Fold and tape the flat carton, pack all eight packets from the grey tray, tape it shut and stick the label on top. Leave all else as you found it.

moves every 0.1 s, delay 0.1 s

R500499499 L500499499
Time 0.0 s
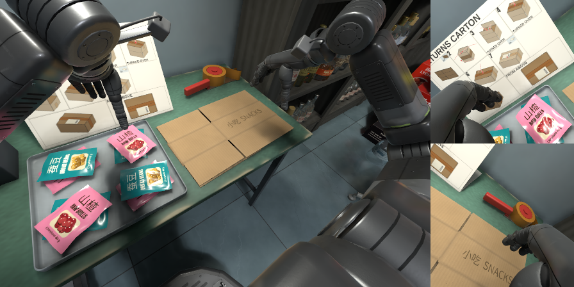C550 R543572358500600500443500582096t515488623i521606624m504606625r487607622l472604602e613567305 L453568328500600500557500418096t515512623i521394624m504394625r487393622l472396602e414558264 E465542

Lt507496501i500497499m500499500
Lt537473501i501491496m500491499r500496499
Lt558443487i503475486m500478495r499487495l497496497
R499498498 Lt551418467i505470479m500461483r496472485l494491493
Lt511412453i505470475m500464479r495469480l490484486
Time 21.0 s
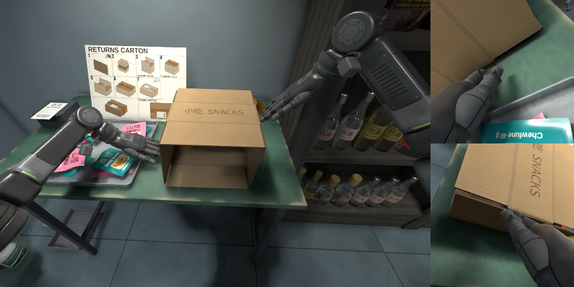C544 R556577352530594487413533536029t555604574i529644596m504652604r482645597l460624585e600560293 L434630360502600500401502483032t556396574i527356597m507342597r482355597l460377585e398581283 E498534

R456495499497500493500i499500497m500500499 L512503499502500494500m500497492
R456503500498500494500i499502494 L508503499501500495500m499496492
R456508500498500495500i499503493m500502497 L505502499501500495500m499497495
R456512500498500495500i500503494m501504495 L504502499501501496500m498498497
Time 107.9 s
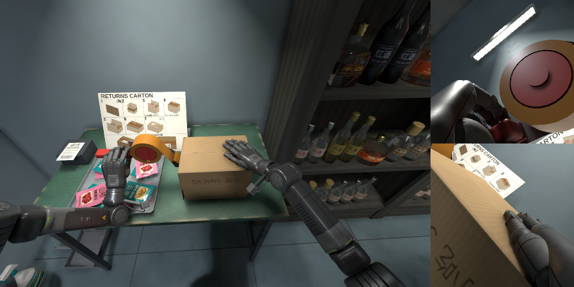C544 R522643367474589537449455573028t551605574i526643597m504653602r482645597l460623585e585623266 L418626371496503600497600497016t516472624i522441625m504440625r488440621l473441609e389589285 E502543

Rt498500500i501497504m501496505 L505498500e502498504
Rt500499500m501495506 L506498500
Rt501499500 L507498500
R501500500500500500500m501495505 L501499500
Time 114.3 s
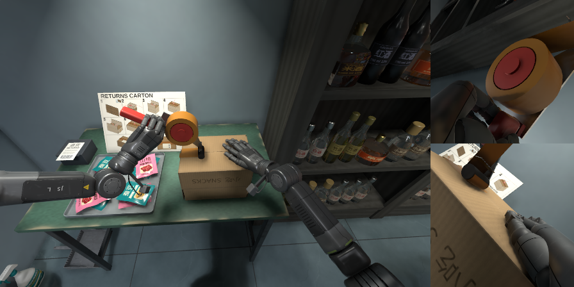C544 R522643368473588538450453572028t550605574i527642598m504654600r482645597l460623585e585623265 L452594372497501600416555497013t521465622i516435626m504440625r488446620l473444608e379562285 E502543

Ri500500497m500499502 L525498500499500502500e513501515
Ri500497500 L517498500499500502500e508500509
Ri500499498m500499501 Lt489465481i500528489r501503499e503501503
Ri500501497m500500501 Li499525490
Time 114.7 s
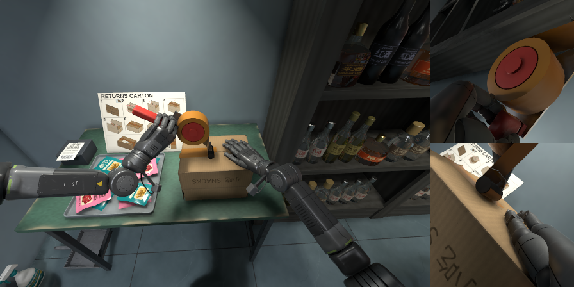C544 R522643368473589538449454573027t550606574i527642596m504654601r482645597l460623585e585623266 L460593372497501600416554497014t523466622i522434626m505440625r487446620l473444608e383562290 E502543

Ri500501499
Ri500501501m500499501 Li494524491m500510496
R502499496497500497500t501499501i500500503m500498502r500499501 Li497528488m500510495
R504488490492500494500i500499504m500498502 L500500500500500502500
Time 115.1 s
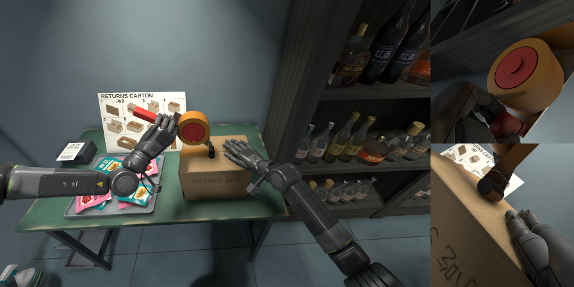C544 R522643368474589537449454573028t550606574i527643595m504654601r482645597l460623585e585623266 L460593372497501600416554497014t523466622i521434627m505441625r488447620l473444608e383563290 E502543

R506480482490499493500i500499502m500499501
R507479474491499494500t503500500i500500501m500499501 Li496525490
R507486467494500496500t503500500
R507493460t504499500
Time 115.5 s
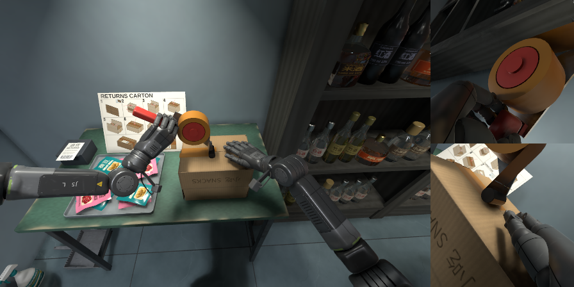C544 R524637359481595526445468577029t553605575i527643597m504653602r482645598l460623585e588621267 L460593372497501600416555497014t523466622i523433627m505441625r488447620l473444608e383563290 E502543

R507499459499500499500 Li498529488
R507503462
R505508471 Li497526490r500503499
R503514481
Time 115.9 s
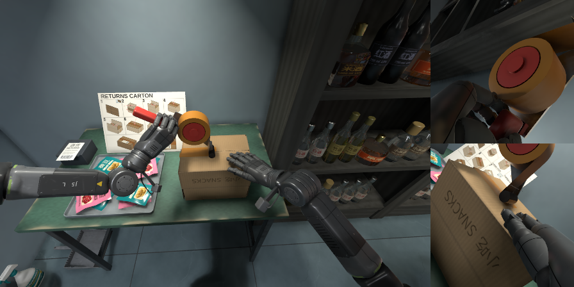C544 R527637344483595525445470578030t556604575i527644597m504653602r482645598l460623585e593623256 L460593372497501600416555497014t525466622i527434627m505442624r488448620l473444608e383563290 E502543

R501518489
R501521494 L500499501500500503500i499530487r501501499
R501521495i500499500
R501517496i500498502l500501500
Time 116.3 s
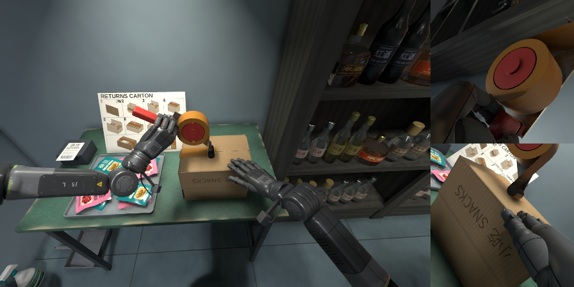C544 R527642340481594528446466577034t556604575i527647592m503658596r482648593l460623584e595624249 L460593372497501600415553497014t522466622i521433626m504440625r488447620l473444608e383563290 E502543

Ri500496505m502496506r501496505l500499502 L501501500i499527489r500503498
Ri501496505m502493509l500499502
Ri501495506
Ri501494507m502490512r502492509 L502502502
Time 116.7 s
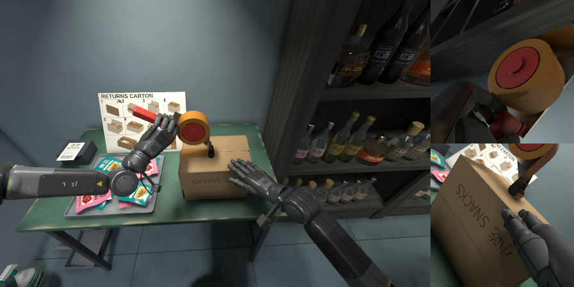C544 R527643340481594530446465577035t556604575i527648590m503659595r482649592l460625583e595624247 L460593372497501600416554497014t523466622i524433627m505440625r488447620l473444608e383563291 E502543

Ri501494508m503490512r502492510 L510501502501500503500i497526490m500510496
Ri501494508m503490512r502491510l500498502 L520500502502501504500
R501513498494499497500i501493508m503489512r502491510l500498502 L527500502502501505500e515503515
Ri501492510m503488513 L528499502502501505500e516500516
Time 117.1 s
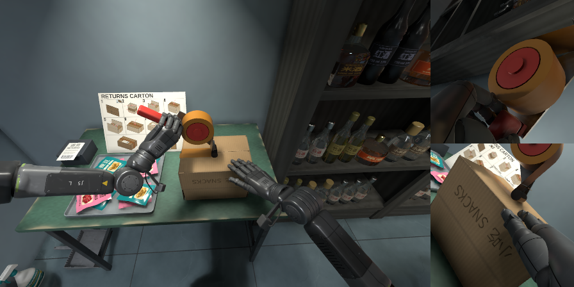C544 R527642340480593530446464576033t556604575i527646593m504657597r482647594l460624584e595624247 L467592373498498600415553499014t522466622i523433627m504440625r488446620l473444608e386564294 E502543

Ri500492510r501493509l500497502 L527499502502501504500e517500516
Ri500492510m502489512r501493509l500498502 L527499502502502504500
Rm502488512r501491510 L527499502502502504500t488465482i497528489r501503499
R501514499m502488513r501493508l500497503 L527499502502502504500i497530488
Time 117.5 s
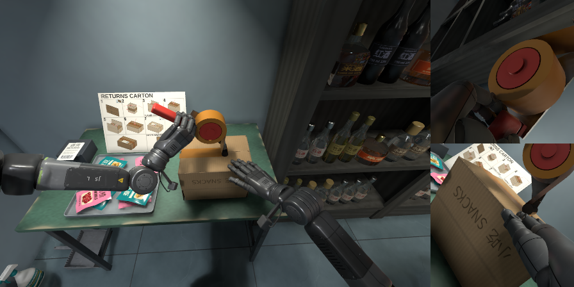C544 R527642340480593531446463576032t556604575i527646594m504656599r482647596l460622585e595624247 L476591373500495600414550502014t522466622i523433627m504440625r488446620l473444608e391564299 E502543

Rm502488513l500498502 L526499502502502503500i497527489
Ri500492508m502488513r501493508 L526499502502502503500i498530487e519502513
Rm502487513l500498502 L526497503502501503500e519500513
Rr500493507 L526499503502501504500i498527489m501511495e519501512
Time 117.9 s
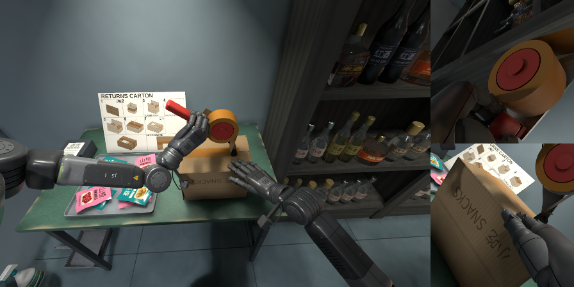C544 R527641340479593531446462576031t556604575i527645596m504655600r483646597l460621587e595624247 L486590374502492600413549506015t520467623i521434626m504440625r488445620l473444608e398566304 E502543

Ri499491509m502487513l500499501 L525499502502501505500e517501510
Ri499491509m502487513 L523498502501501505500i501530487e516499509
Rm502487513r501492507 L521496502501501506500i504530487e513495508
Rm502486513 L520496502501501507500e513493508
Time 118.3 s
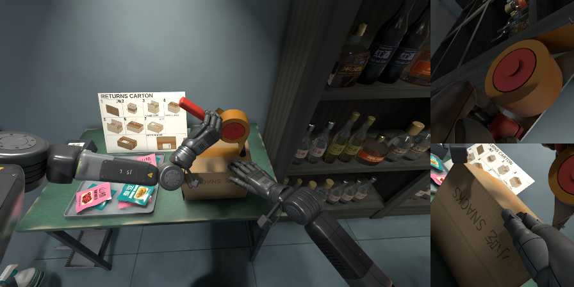C544 R527641340479593532446462575030t556604575i527644597m504654601r483645598l461620587e595624247 L497589374504490599410543508015t518467623i517435626m504439625r488445620l473444608e406566309 E502543

Rl500501500 L518497501500500509500e512492507
Rr500493507 L517500501499500511500i500527489e510491506
Rl499502498 L516501502499500512500e511491506
Ri498492508l500501498 L515502502500500512500i501530487e510487506
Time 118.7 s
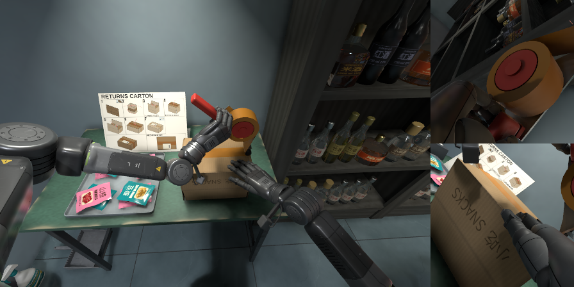C544 R527641340479592532446462575029t556604575i527643597m505653602r483644598l460622587e595624247 L503588374505490599406534508015t519466623i517434626m504440625r489446620l472444608e410563311 E502543

Rr500493507 L514498502500499512500i504531486
L513498502500499512500
L512498502500500512500
Rm501487513r500493508 L512498503500500513500
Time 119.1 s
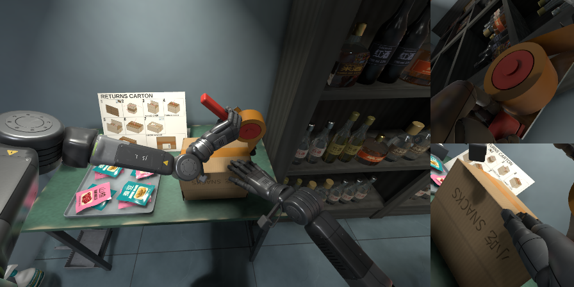C544 R526641340479592532446462575029t556604575i527643597m505653602r483644598l460623585e595624247 L510587374506491599402518508014t522466623i518433626m504440625r489448619l473444608e415558314 E502543

L512499503500499514500i501530487
L512498503500499514500
L511498503500499515500i500529488e515477505
Rr500493507e498500507 L510497504500499515500i497529489m500508496r499500501e517473504
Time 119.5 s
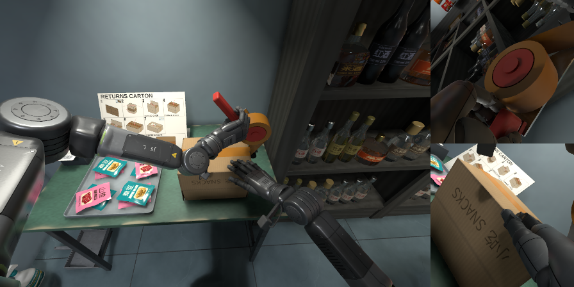C544 R526641340479592532446462575030t556604575i527643597m505654602r483644598l460623585e595624247 L516587374507492599400503508013t526465623i523432627m505441625r489449619l472444608e419553315 E502543

Rm501486513 L510497504500499515500t486467482i499533486m500509496r499499501e519474503
Ri497492508 L511497503500500515500i504534485m501511495e520474502
L512498503500500514500e520475501
Rr500494507 L511498504500499514500i502531487m501510495r500499500
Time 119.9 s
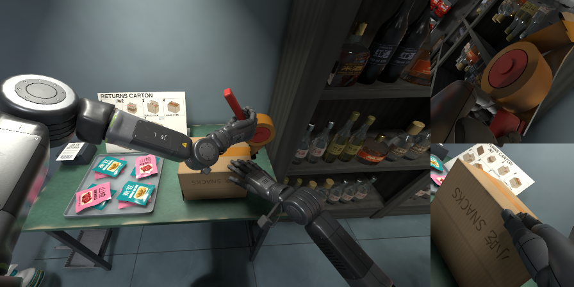C544 R526641340479592532446462575030t556604575i527643597m504654602r483644598l460623585e595624247 L521587375509493599402484508012t526464622i519432626m504441625r488448620l473444608e427544317 E502543

L511500504500499514500i500530488m501509496e519483500
Rr500494507 L511501503500499514500i501534486e516489500
Rr500492508 L512501503499499512500i503534485r500502500e515496501
Rr500491509 L511501503499499512500i500531488m500508496e516496501
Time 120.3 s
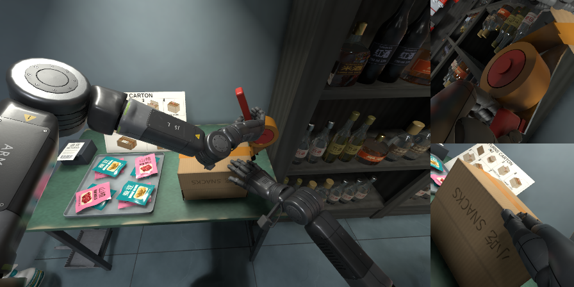C544 R526641340479592532446462575030t556604575i527643597m504654601r482645598l460623585e595624247 L527588376509495599406467507012t527463622i520431627m505442625r488447620l472444608e434538317 E502543

L510502503500500511500
Rr500493507 L509504503500500511500i499530488r500497501
Rm501486513r500493506 L509504504500499511500i497529489r500495502e519493499
Ri497493508 L509503504500499510500
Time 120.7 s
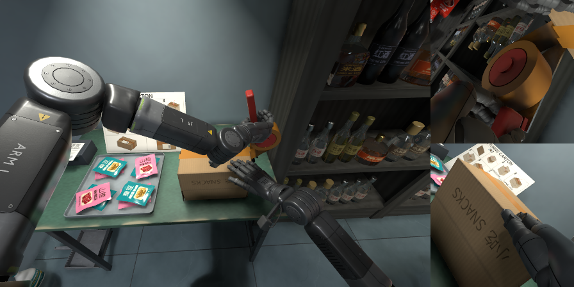C544 R526641340479592532446462575030t556604575i527643597m504654602r482644598l460623585e595624247 L533590376510497599411454507010t530463622i523431627m504444623r488447621l472444608e442538317 E502543

Rr500494505 L504502503500499507500m501504498r500500499
Li498531488r500502499
Ri498493508r500493507 L497498502r500503499
Ri498492508 Li499535485r500503499
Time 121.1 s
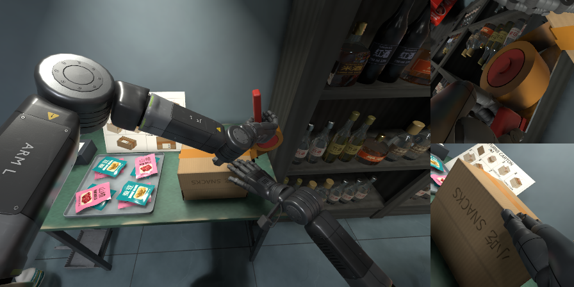C544 R526641340479592532446462575030t556604575i527644597m504654601r482644597l460623585e595624247 L535590377509497600414450507011t528462622i518431626m505442624r488447620l472444608e445537317 E502543

Ri498492509m502485514 Li501535485m500507497r500501500
Ri498491509 L499498501499499500500r500498500
L500499501499499496500i501532487e494511502
Ri498490510 L501499501499498491500
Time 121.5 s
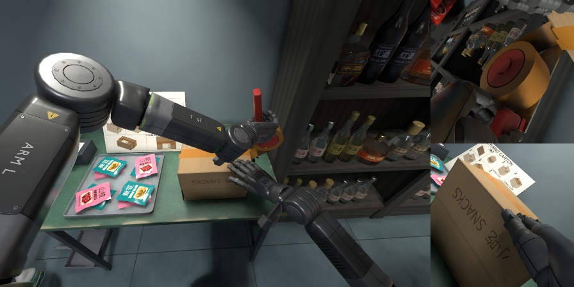C544 R526641340479592532446462575030t556604575i527644597m504654601r482644598l460623585e595624247 L535590376509498600413451507011t528463622i520431627m504442624r488447620l473444608e445537317 E502543

Ri498492508m501485514r500493508e498500506 L502500501498496487500i500535485m501508497r500502499e490533504
L504498501498495484500i504535485m501511495
Ri498493507r500494507 L504500501498495482500t487470483m502513494r500501500e497534502
Rr500494506 L506499501498496482500i500534485m501513494e499527500
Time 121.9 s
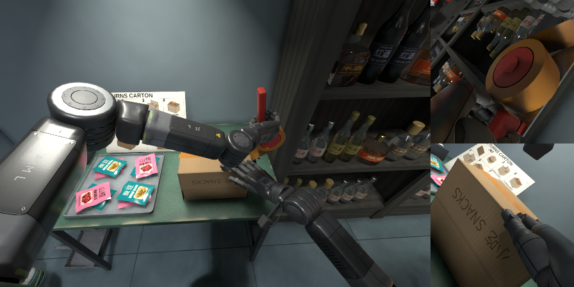C544 R526641340479592532446462575030t556604575i527643597m504654602r482644598l460623585e595624247 L537590377503499600404473502014t522465622i520433626m504439625r487445621l472444608e442552319 E502543

Rr500494506e496500505 L509497500498497484500t488467482i499532486r501503499e504523500
L513495500499497486500i499530487m500512495e509520499
Rm502485515r500495506 L518493499499498488500i499527488r501506498e514516499
L524486500500499490500i497525489r501507497l498500501e521507499
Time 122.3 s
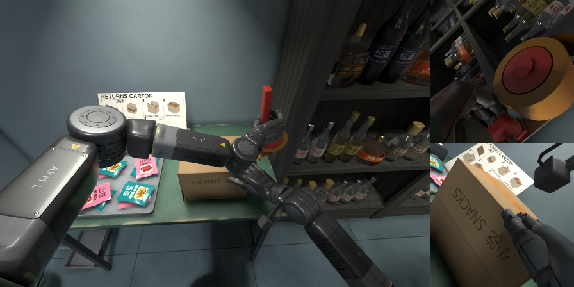C544 R526642340479592532446462575030t556604575i527644597m504654601r482645598l460623585e595625246 L541590376499501600400491499015t517468623i522437626m505439625r488442622l472443608e443560319 E502543

L527484500500500493500e525502499
Rm502484515r501493507 L528479500500500495500t497461481i503524489m500511495r501509496e526497499
Ri498492508r501492508 L527473500500500496500l500499500e524498498
Rr501493507 L524466500500500497500t498461481i502523490l501500500e518504497
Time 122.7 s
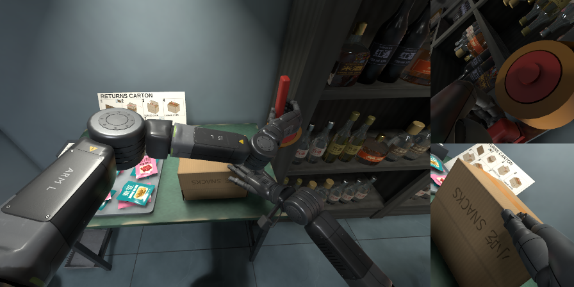C544 R526641340479592532446462575030t556604575i527644596m504654601r482645598l460623585e594624246 L552582376498501600400501498016t511471624i521440625m505440625r487441622l470441610e452560318 E502543

Rr500495505 L521458500i497515494m500509496l501502499e516505497
Rm501486513r500495505 L516459501t502458480l501505499e512502497
Rr500495505 L511466501i501517492l500505499e512491499
L506476501t504459481i499516493
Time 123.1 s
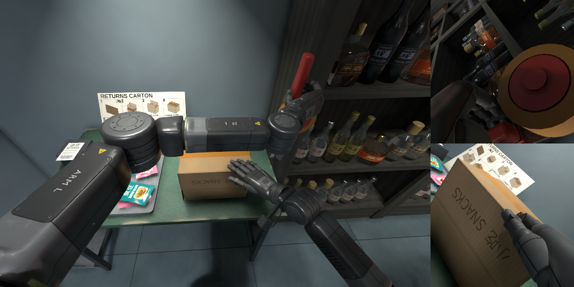C544 R526641340479592532446462575030t556604575i527643597m505654602r483645598l460623585e594625247 L560568376498502600400503498016t508472624i522442624m504441625r487440622l471440610e459562317 E502543

Rm501485514
Rm501484514 L500496501500500500500t505459481l501502499
hold
hold
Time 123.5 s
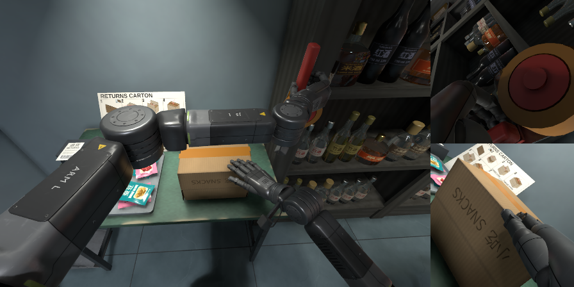C544 R526641340479592532446462575030t556604575i527644596m504654601r482645597l460623585e594624247 L562563376498502600400502498016t509472624i522442624m504441625r487441622l471441610e461558317 E502543

L499499500500500499500t505458480l500504499
Rm501483515
R503511496i498492508 L493498503t506458481r501510496
R505503493 L484496508
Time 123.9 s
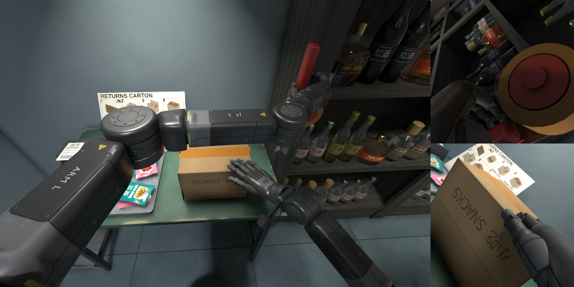C544 R526641340479592532446462575030t556604575i527644597m504653601r482645598l460623585e594624247 L562563376498502600400503498016t510472624i522442624m504441625r487441622l471441609e461559317 E502543

R510492490492499496500m501483516r500495505 L472494516t506458480m500508497l500502500
R516481487493498496500m500485514 L462493522
R524474485494495497500i498497503m500488511r499500500 L456493528500499501500
R531473483495492498500i501504496m499490508r500504496 L455495531499498502500e467491502
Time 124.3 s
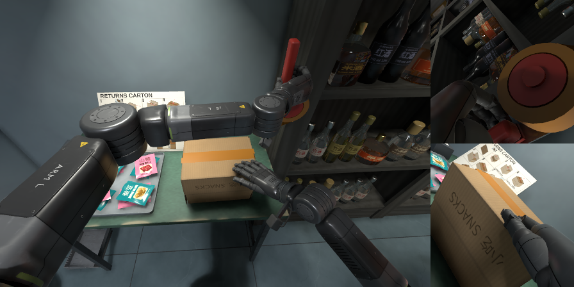C544 R531635335481595526443467575021t556604575i525636604m506643612r483640603l460623585e599621246 L550562383498502600400503498016t511472624i522441625m504441625r487442621l471442609e452558318 E502543

R538474483497490499500i502507494m499500500r500505495 L456497532499498502500t506459480l500501499e472491501
R541476482497488500500i502506494m499510492 L457499534499498503500e475492500
R542479482497488500500m499512489 L458500534500498503500e478494499
R542479483498488500500i500502497m499510491e534457482 L458500535499498503500e481493498
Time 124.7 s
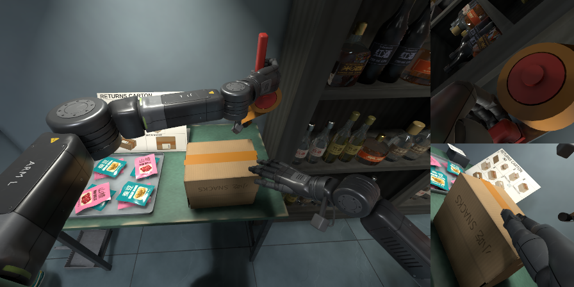C544 R546626328478596519432471567024t556604575i527642599m505644612r483645598l460623585e616607243 L532562397495503600400498495016t512471624i522440625m504440625r487442621l472442609e439555318 E502543

R542478483498487500500i500503497m500507492e528459481 L457499535499498503500t506459480r502509496l500502500e483492498
R542479483498487501500m500505495e522464482 L457501535499498503500e486494498
R538480485498489501500i500502497 L462500531500498502500e491495499
R530485487498491500500i500501498 L470498524500498501500
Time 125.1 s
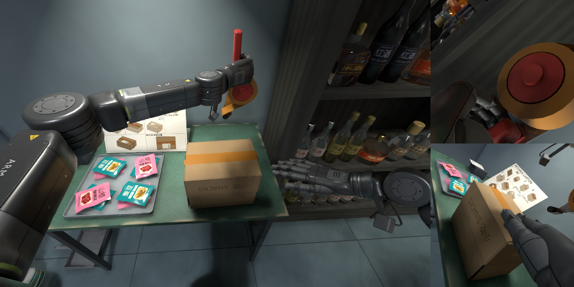C544 R565617320474596513421472554030t556604575i527644597m504653602r483645598l460623585e630587234 L514563413491503600401493492016t513471624i522440625m504440625r488442621l472443609e431552317 E502543

R518490491499494500500i500499500 L481499514500499501500
R508495496499497500500 L491498505t506460480i498519492
R502498498
hold
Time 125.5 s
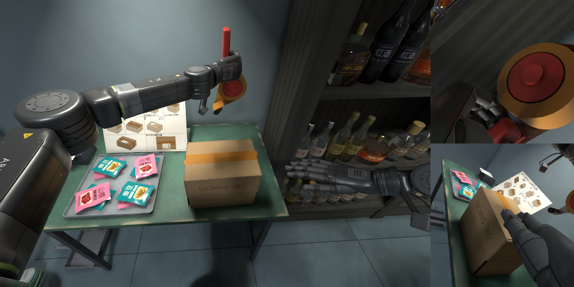C544 R570614318474596510418472550029t556604575i526643597m504654602r483645598l460623585e631585232 L509563417491503600401492491016t514471624i522439625m504440625r488442621l472443609e430551317 E502543

Ri500501500
hold
hold
L498498498
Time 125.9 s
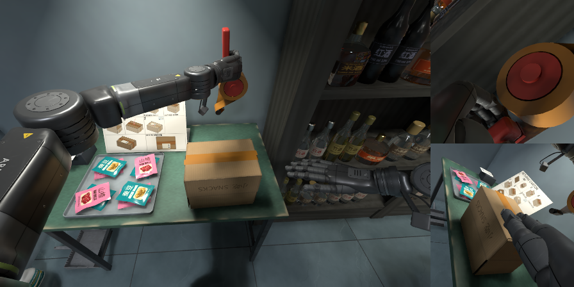C544 R570614318474596510418472550030t556604575i527644596m504654602r483645598l460623585e631584232 L509563417491503599401492491016t514470624i522439625m504440625r488442621l472443609e430551317 E502543

L496498497
hold
Lt505461481r500509496l501500500
hold
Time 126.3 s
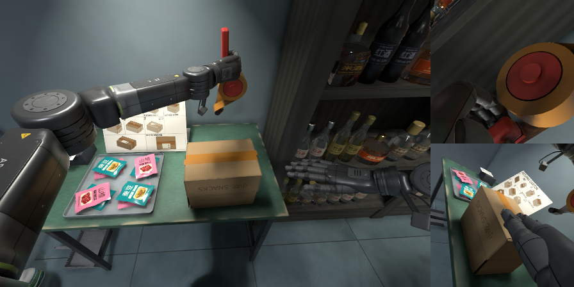C544 R570614318474596510418472550030t556604575i527644597m504654602r483645598l460623585e631584232 L508563417491503599401492491016t515470624i522439625m504440625r488442621l473443609e429551317 E502543

hold
L498498498
L496498498 B501500499
L492498497500499499500t505460481i498521491r501509495 B502499496
L489498496500498499500 B504498494
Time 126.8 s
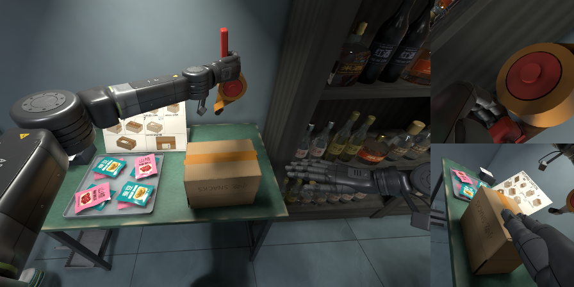C544 R570614318474596510418472550030t556604575i527644597m504654602r483645598l460623585e631584232 L508563417490503599401492491016t515470624i522439625m504440625r487443621l473443609e428551317 E502543

L486499494500498500500 B505497492
L483498493500498500500 B506497490
L479498492500498500500r502507496 B507496488
L476497490500497499500 B509496486
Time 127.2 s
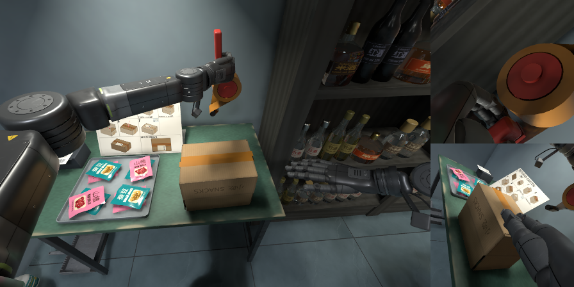C544 R570615318474596510418472550030t556604575i527644597m504654602r483645598l460623585e631585232 L502563415488503599401492488016t515470624i522439625m504440625r487443620l473443609e423551315 E502543

L473498489500496499500 B510495484
L472498488500496500500r501507497l498500500 B511495482
L470498487500496500500l499500500 B511494481
L468498485500496500500 B512494480
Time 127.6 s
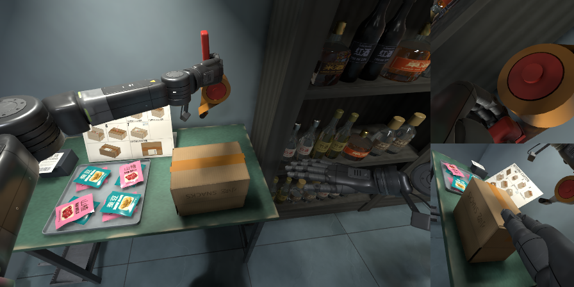C544 R570615318474596510418472550030t556604575i527644597m504654602r483645598l460623585e631585233 L491563410483503598402492483016t515470624i523439625m504440625r488442620l472443609e414551312 E502543

L466499484500496499500e471498486 B513493479
L464498483500495500500 B514493478
L463498482500495500500 B515493476
L463497480500495500500 B515493475
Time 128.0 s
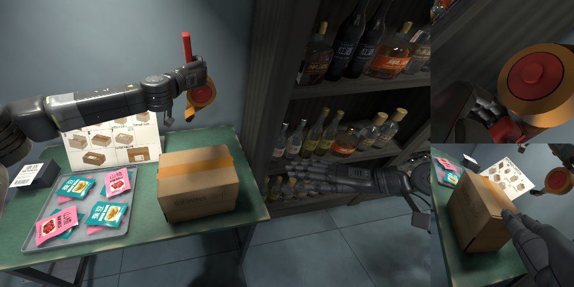C544 R571614318474596510418472550030t556604575i527644597m504654602r483645598l460623585e631584233 L477562404477504597403492477016t515470624i523439625m504440625r488442620l472443609e402550306 E502543

L462498479500495499500 B515492475
L462498478500495499500 B515492475
L462497477500494500500 B516492475
L463498477500494500500 B516492475
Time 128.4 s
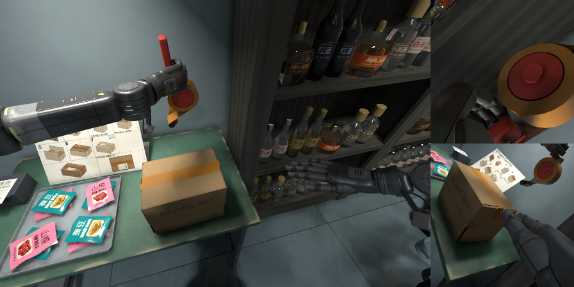C544 R571614318474596510418472550030t556604575i527644597m504654602r483645598l460623585e632584232 L460562394469504595405492470016t515470624i523439625m504440625r488442620l472443609e388551297 E502543

L463498477500495500500 B515492475
L465499476500495500500e476499473 B515493475
L466497475501495500500e478497473 B515493476
L467497475501495499500 B515493476
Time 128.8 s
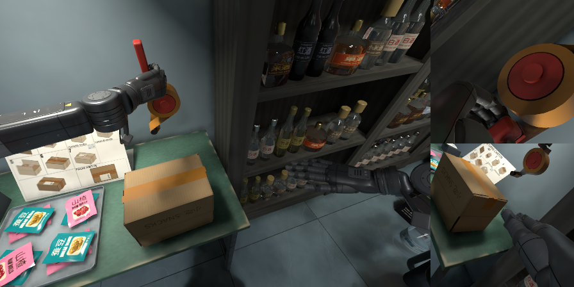C544 R571615318474596510418472550030t556604575i527644597m504654602r483645598l460623585e631585233 L447563386463504593407492464016t515470624i523439625m504440625r488442620l472443609e380552287 E502543

L468499477500495499500 B514493477
L472499478500495500500t506460481l499500500 B513493478
L473499478500495500500m501509496l501500500 B512493480
L475498478500496500500 B511494481
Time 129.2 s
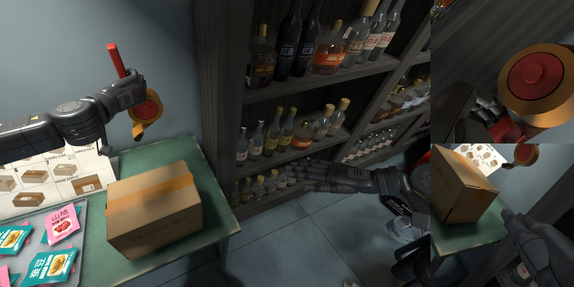C544 R571614318474596510418472550030t556604575i527644597m504654602r483645598l460623585e631585233 L435563377457503590410492457016t515470624i523439625m504440625r488442620l472443609e372552275 E502543

L477498480500497500500 B511495483
L479498482500497500500 B510495484
L482499484500497499500 B509496486
L485498486500497499500 B507496487
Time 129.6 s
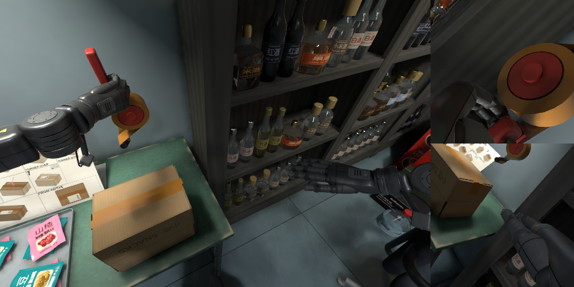C544 R571614318474596510418472550030t556604575i527644597m504654602r483645598l460623585e632585233 L424563369452504588412492453016t516470624i523438625m505440625r488442620l473443609e367553264 E502543

L488498488 B506497490
L490498490500498500500 B505497492
L493498492 B504498494
L494498495 B503499495
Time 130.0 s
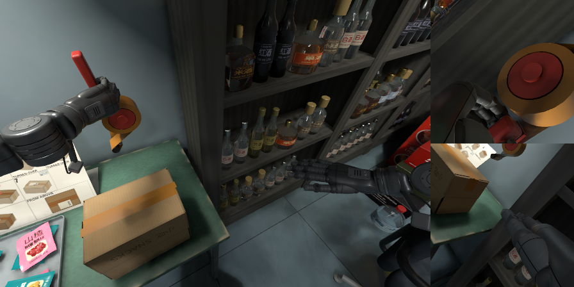C544 R571614318474596510418472550030t556604575i527644597m504654602r483645598l460623585e632585233 L420563365450504587413492451016t516470624i523438625m505440625r488442620l473443609e365553260 E502543

hold
hold
hold
hold
